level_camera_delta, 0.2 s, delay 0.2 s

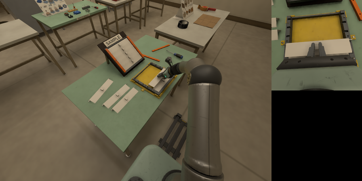R 198 646 628, -50 76 41, 63 0 78, 13. Base. Camera 712, 0 81 59, 100 0 0

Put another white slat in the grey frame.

R501515499500500499487 B500500500
